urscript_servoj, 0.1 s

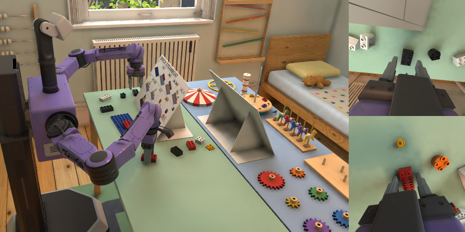R joints 117 77 75 127 -39 -117 -61, 396 -288 20, 0 0 -100, 50 87 0, 49. L joints 98 61 95 95 -39 -128 -14, 518 327 49, 0 0 -100, -100 7 0, 50. Torso joints 482. Base. Camera 6 -1394 889, 35 79 -50, 93 -37 6
servoj([2.0357, 1.3397, 1.3083, 2.2100, -0.6891, -2.0448, -1.0688]) # right
rq_move(123) # right
servoj([1.7190, 1.0732, 1.6630, 1.6591, -0.6792, -2.2345, -0.2446]) # left
rq_move(118) # left
set_torso([0.482])
set_base([0.000, 0.000, 0.0000])

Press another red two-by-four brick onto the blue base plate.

servoj([2.0340, 1.3439, 1.3095, 2.2077, -0.6873, -2.0393, -1.0774]) # right
rq_move(231) # right
set_base([0.000, 0.000, -0.0004])
